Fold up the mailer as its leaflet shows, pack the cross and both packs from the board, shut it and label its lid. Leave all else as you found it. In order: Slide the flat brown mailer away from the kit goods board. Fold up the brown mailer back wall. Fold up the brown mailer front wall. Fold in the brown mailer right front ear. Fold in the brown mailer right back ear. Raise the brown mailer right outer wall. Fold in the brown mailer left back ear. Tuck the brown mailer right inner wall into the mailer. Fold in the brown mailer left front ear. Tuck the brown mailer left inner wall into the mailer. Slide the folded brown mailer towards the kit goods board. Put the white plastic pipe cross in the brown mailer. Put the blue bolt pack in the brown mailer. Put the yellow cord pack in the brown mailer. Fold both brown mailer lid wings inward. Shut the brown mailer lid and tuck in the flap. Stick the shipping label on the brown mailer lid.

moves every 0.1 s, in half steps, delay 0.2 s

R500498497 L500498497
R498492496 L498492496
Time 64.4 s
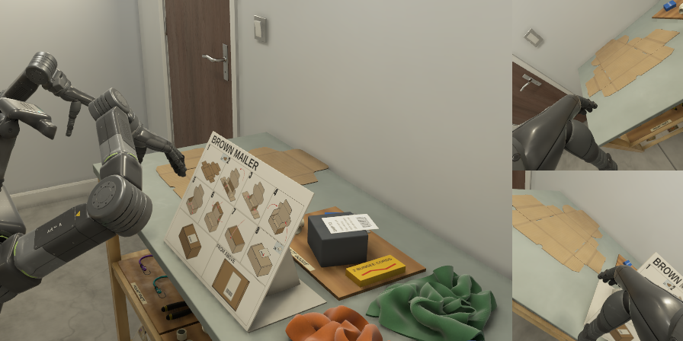C523 R442645590501600500587499550096t515488623i521606624m504606625r487607622l472604602e437624505 L380642671500600500413500450096t515512623i521394624m504394625r487393622l472396602e302640688

R495478496501500498500e502496504 L495478496501500498500e510494503
R494462495e501484506 L492462494e512484502
R492446494e495468503 L492446494e511468499
R492440494501500498500e490460502 L495440493501500498500e511460496
R495436496e486454504 L498434496e513456493
R500448497e487460503 L500448497e508460493
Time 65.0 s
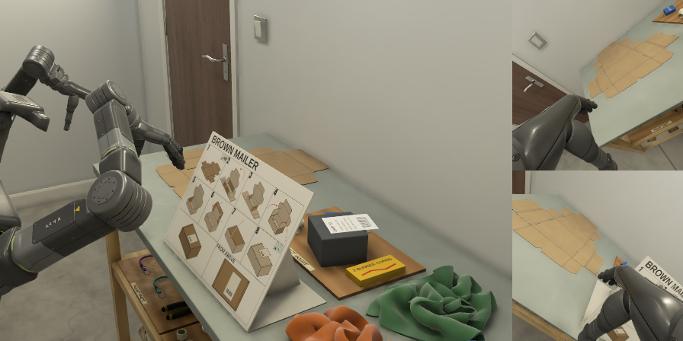C523 R441638590501600501587498550096t515488623i521606624m504606625r487607622l472604602e437621506 L379636670501600500413501450096t515512623i521394624m504394625r487393622l472396602e304637688

R501460498e490464500 L500460497e502466494
R501460498e488460498 L500460500e498462493
R498452499e487454497 L500452497e498456490
R500448497e484452497 L500448497e499452492
R500454497e486454499 L500450497e500456490
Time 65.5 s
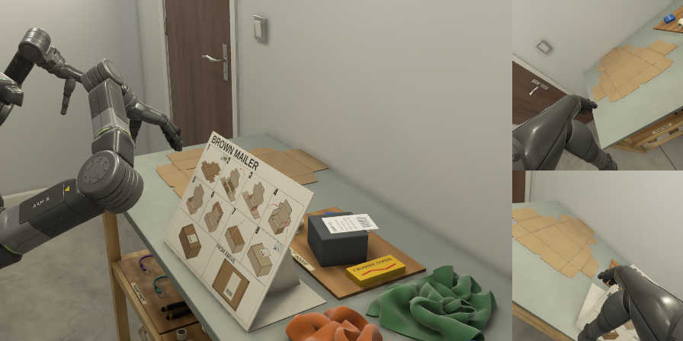C523 R441626589502600501587498550096t515488623i521606624m504606625r487607622l472604602e433611506 L378623670501600500413501450096t515512623i521394624m504394625r487393622l472396602e305627686

R501458498e486456499 L501454498e499458492
R501460498e488460498 L501458498e499462492
R501456498e487456500 L501456498e502460491
R501452498500500500500e486454499 L501452498500500500500e502458491
R501456498e487456500 L501456498e503462493
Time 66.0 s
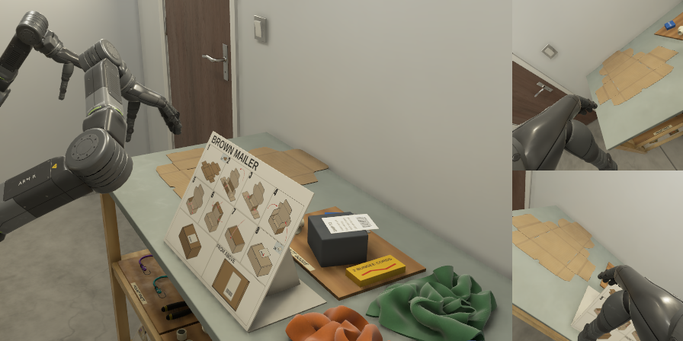C523 R441615590502600501587498550096t515488623i521606624m504606625r487607622l472604602e430600505 L379612670501600501413501450096t515512623i521394624m504394625r487393622l472396602e304616684

R503458500499500502500e489458501 L503458500e506464492
R503462500e490460500 L503462500499500502500e506466492
R503470500e491464498 L503468500e506472492
R501484498 L501482498e509488495
R501496498 L501494498502500501500e511506499
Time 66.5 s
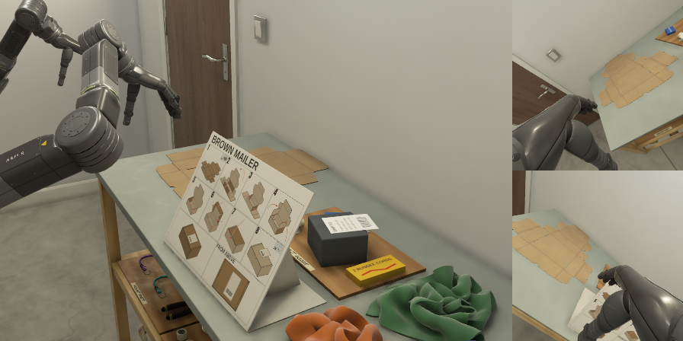C523 R441605590501600500587499550096t515488623i521606624m504606625r487607622l472604602e427589505 L379602670501600500413501450096t515512623i521394624m504394625r487393622l472396602e305607682

L501500498
hold
R498492499502500501500
hold
E499500
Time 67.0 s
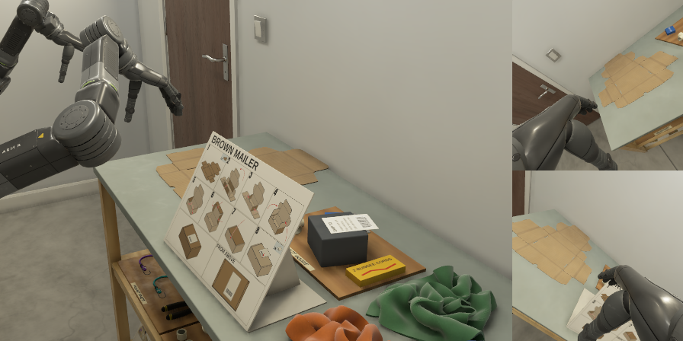C523 R442604590501600500587499550096t515488623i521606624m504606625r487607622l472604602e426587505 L380601671500600500413500450096t515512623i521394624m504394625r487393622l472396602e307607681

E486506
E460516
E425531
E392544
E367554
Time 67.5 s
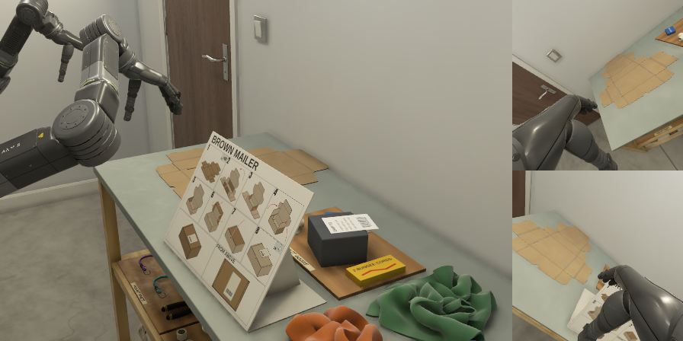C523 R442604590500600501587499550096t515488623i521606624m504606625r487607622l472604602e426587505 L380601671500600500413500450096t515512623i521394624m504394625r487393622l472396602e307607681

E354559
E354559
R499498496 E369554
E396542
E433527
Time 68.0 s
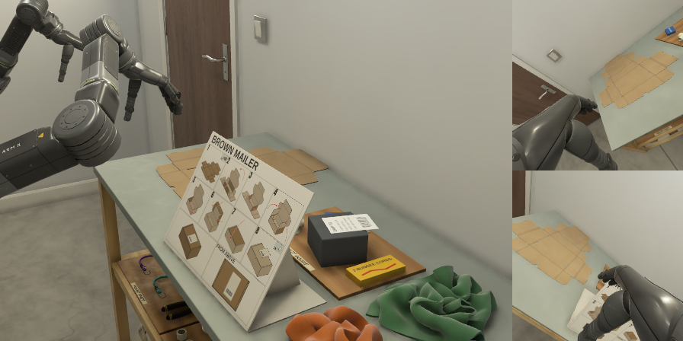C523 R442604590500600501587499550096t515488623i521606624m504606625r487607622l472604602e426587505 L380601671500600500413500450096t515512623i521394624m504394625r487393622l472396602e307607681

hold
hold
hold
hold
hold
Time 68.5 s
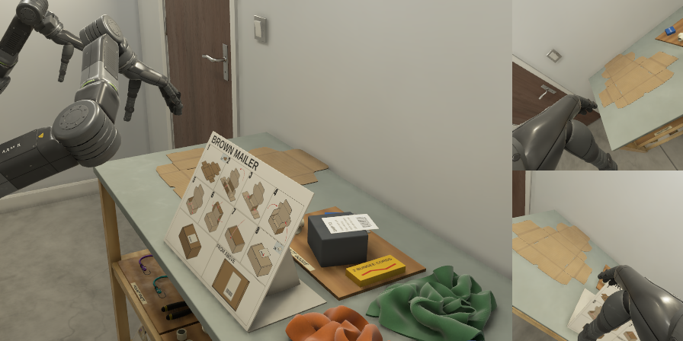C523 R442604590500600501587499550096t515488623i521606624m504606625r487607622l472604602e426587505 L380601671500600500413500450096t515512623i521394624m504394625r487393622l472396602e307606681

hold
E501501
E513507
E540519
E575536
E607552
E630563
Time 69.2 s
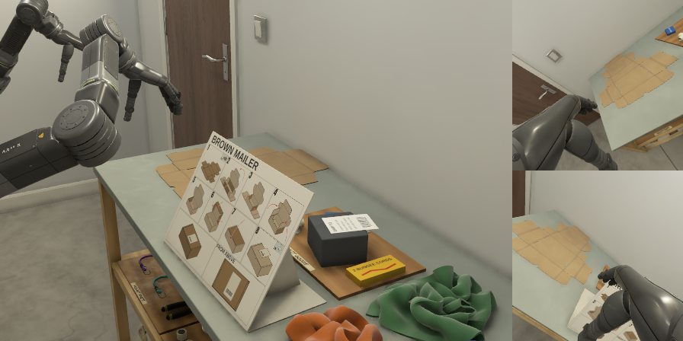C523 R442604590500600501587499550096t515488623i521606624m504606625r487607622l472604602e426587505 L380601671500600500413500450096t515512623i521394624m504394625r487393622l472396602e307606681

E637567
E629563
E605552
E569534
hold
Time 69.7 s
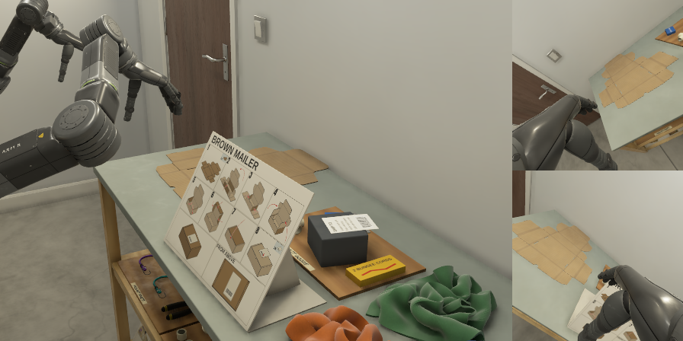C523 R442604590500600501587499550096t515488623i521606624m504606625r487607622l472604602e426587505 L380601671500600500413500450096t515512623i521394624m504394625r487393622l472396602e307606681

hold
hold
hold
hold
hold
hold
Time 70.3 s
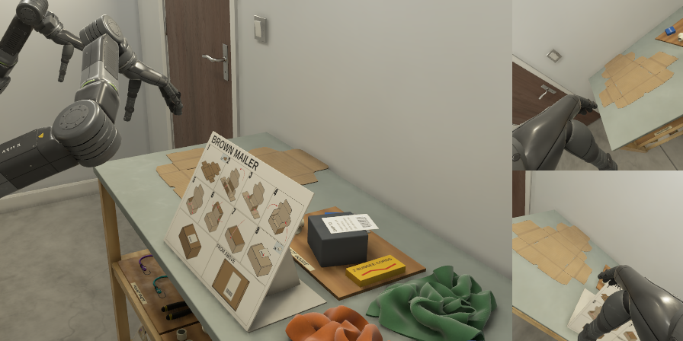C523 R442604590500600501587499550096t515488623i521606624m504606625r487607622l472604602e426587505 L380601671500600500413500450096t515512623i521394624m504394625r487393622l472396602e307606681

B502505499
B505515498
B509528497
R497498510498500499500 B513540496
B516549495
B519557494
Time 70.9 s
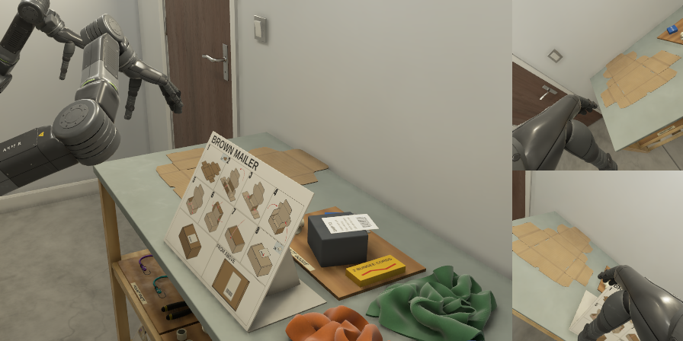C523 R441604595500600501587499549096t515488623i521606624m504606625r487607622l472604602e425587510 L379600676500600501413500451096t515512623i521394624m504394625r487393622l472396602e307606687

B520560494
B520560493
R497498496 B518557494
B516551494
B514544495
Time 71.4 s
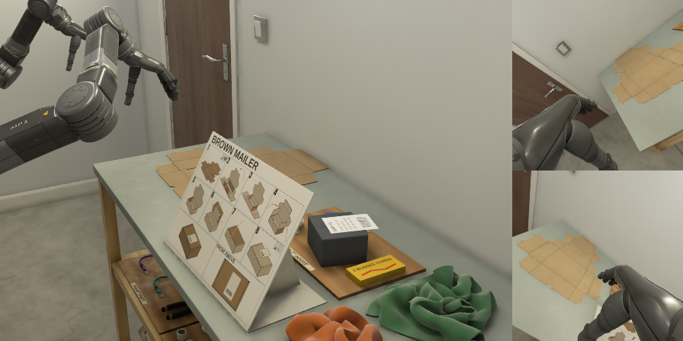C523 R436604625501600500588499547096t515488623i521606624m504606625r487607622l472604602e418587537 L376601707500600500412500453096t515512623i521394624m504394625r487393622l472396602e304606716

B511533496
B507520498
hold
hold
hold
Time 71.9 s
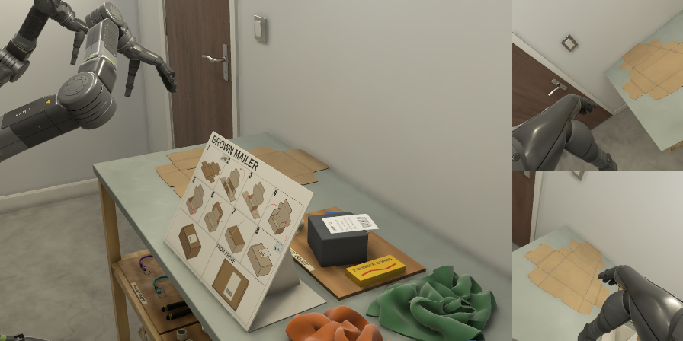C523 R433604641501600500589499546096t515488623i521606624m504606625r487607622l472604602e414587555 L374601724500600500411500454096t515512623i521394624m504394625r487393622l472396602e302606737

hold
hold
hold
hold
hold
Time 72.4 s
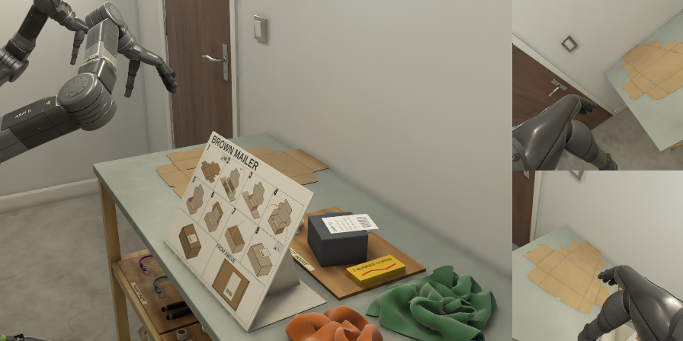C523 R433604640501600500589499546096t515488623i521606624m504606625r487607622l472604602e414587556 L374601723500600500411500454096t515512623i521394624m504394625r487393622l472396602e302606737

hold
hold
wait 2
R498498499502500501500
R498500499505502503500
R496500500510506507500e500500496
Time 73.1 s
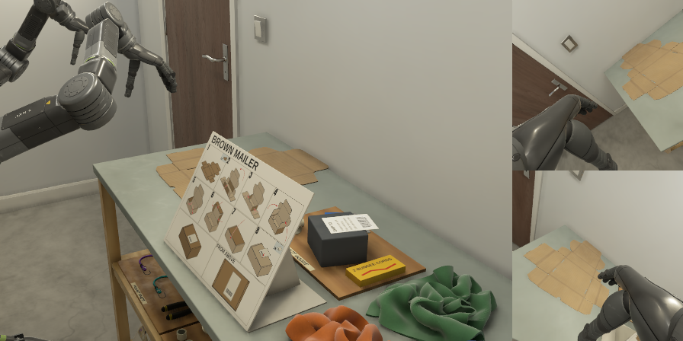C523 R433604640501600500589499546096t515488623i521606624m504606625r487607622l472604602e414587556 L374601723500600500411500454096t515512623i521394624m504394625r487393622l472396602e302606737

R494500504515508510500e498498486
R493500505520512515500e498498486
R491500509524514519500e498500481
R488502514527516525500e497496480
R481502524534518531500e497496480
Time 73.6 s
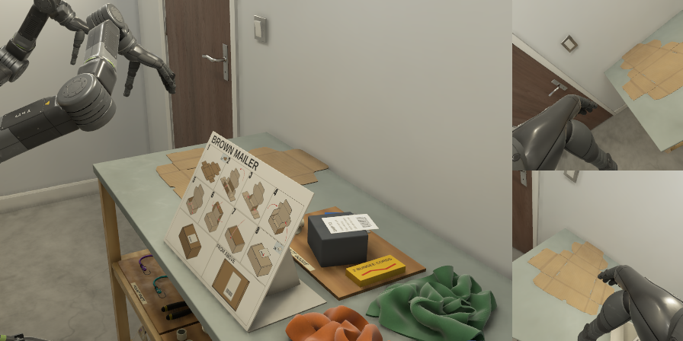C523 R432604642495599509591501542096t515488623i521606624m504606625r487607622l472604602e414587554 L374601723500600500411500454096t515512623i521394624m504394625r487393622l472396602e302606737

R473504535540518541500e499504479
R463508551543516551500e505514491
R453508566545514561500e506516501
R447504576546516569500e508520506
R445494580547518576500e509520514
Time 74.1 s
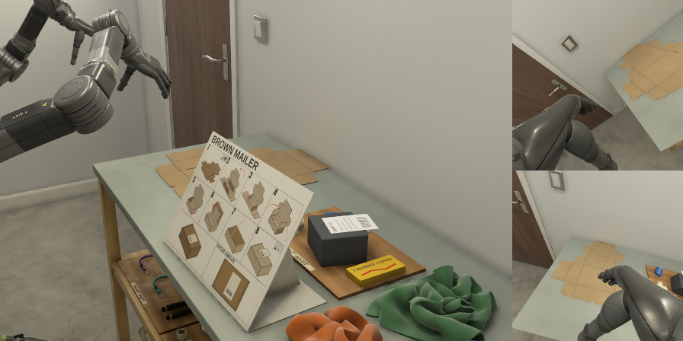C523 R427605649474590534593515532096t515488623i521606624m504606625r487607622l472604602e414587550 L374601723500600500411500454096t515512623i521394624m504394625r487393622l472396602e302607737

R450486580548524586500e510524512
R462474575549528593500e511530513
R477466571546532603500e513532514
R497462566544536611500e511532517
R523462561541542618500e510532516
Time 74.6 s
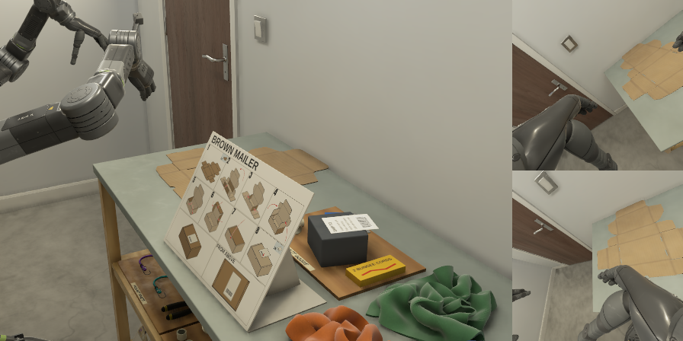C523 R413602670439535571572561533096t515488623i521606624m504606625r487607622l472604602e416592552 L374601723500600500411500454096t515512623i521394624m504394625r487393622l472396602e302606737

R549466552540546624500e510534516
R574476540538550627500e509536514
R598496528535552633500e509536518
R619520514534556635500
R635548500532560635500
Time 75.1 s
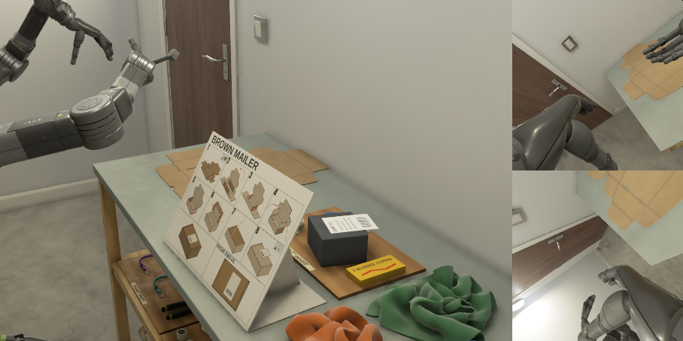C523 R421591685472459587508589545096t515488623i521606624m504606625r487607622l472604602e418599556 L374601723500600500411500454096t515512623i521394624m504394625r487393622l472396602e302606737

R641580485532564635500
R638606468532568631500
R628618456533572620500
R611596454534572601500
R594550461534572574500
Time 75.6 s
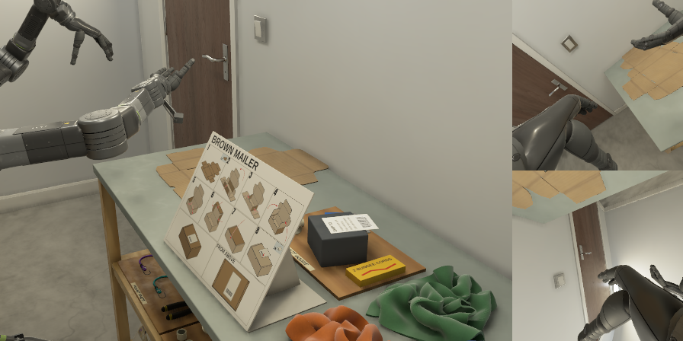C523 R452601686558455568457554573096t515488623i521606624m504606625r487607622l472604602e419607560 L374601723500600500411500454096t515512623i521394624m504394625r487393622l472396602e302606737

R577516468530572556500e497528559
R559510463524570550500e495526563
R550522447524568562500e494514551
R541526429532564573500e495488527
R532520420538558574500e497466505
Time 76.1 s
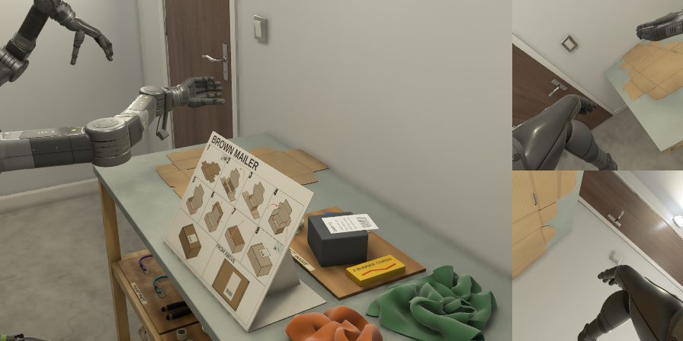C523 R478619674599502512488506599096t515488623i521606624m504606625r487607622l472604602e419615570 L374601723500600500411500454096t515512623i521394624m504394625r487393622l472396602e302606737

R520512422541554568500e497456492
R508508428540550563500e498456490
R498502438538548558500e496458491
R490498445536546552500e496460491
R484494453533544549500e494462490
